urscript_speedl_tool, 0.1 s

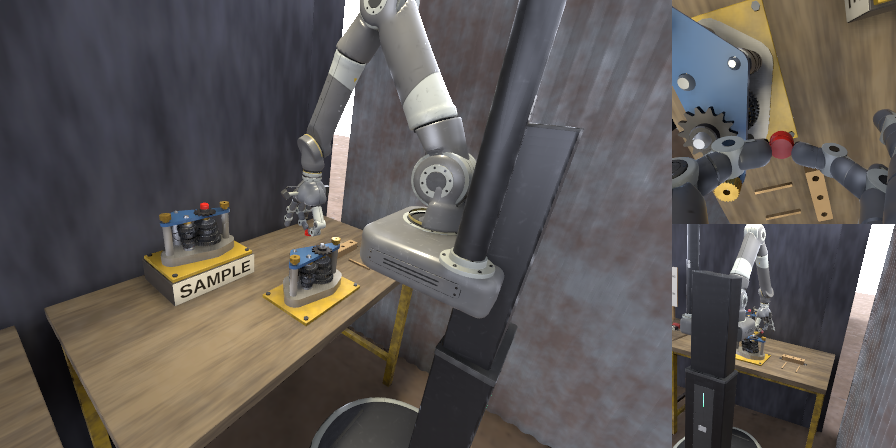R -56 406 928, -1 100 1, -56 -2 83, 17, tips 0 -23 158, 30 95 176, 0 17 160, -30 103 173. Base. Camera 589, 3 37 93, 100 -9 0

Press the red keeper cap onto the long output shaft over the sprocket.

speedl(in_tool([-0.003, -0.204, -0.073, -0.03, 0.01, -0.36]), a=5)
rq_move(251)
set_thumb([0.000, 0.000, 0.000])
set_index([0.000, 0.000, 0.000])
set_middle([0.000, 0.000, 0.000])
set_ring([0.000, 0.000, 0.000])
set_base([0.000, 0.000, 0.00])
